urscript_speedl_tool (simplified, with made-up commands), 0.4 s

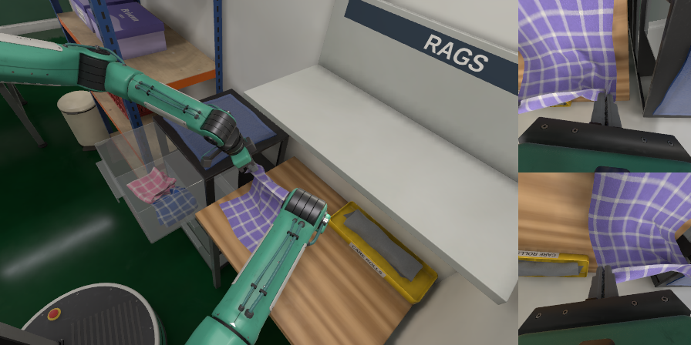R 187 623 385, 26 85 45, -87 0 50, 2. L 41 626 561, 49 86 16, -31 0 95, 2. Base. Camera 1575, 7 76 65, 100 -9 0

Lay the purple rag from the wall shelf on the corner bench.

right: speedl(in_tool([-0.006, -0.005, 0.020, 0.00, -0.01, 0.00]), a=5)
right: rq_move(248)
left: speedl(in_tool([-0.005, 0.005, 0.019, 0.00, -0.03, 0.00]), a=5)
left: rq_move(248)
set_base([0.000, 0.000, 0.000])
